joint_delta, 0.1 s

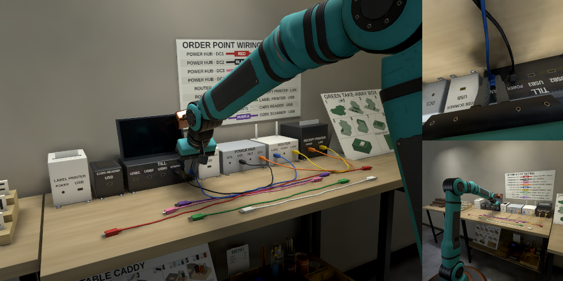R joints -12 11 102 -6 31 9, 861 153 50, 57 6 -82, -11 99 0, 14. Camera -98 413 330, 93 -32 -19, -34 -94 -5

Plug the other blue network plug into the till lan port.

R500499501500501500515
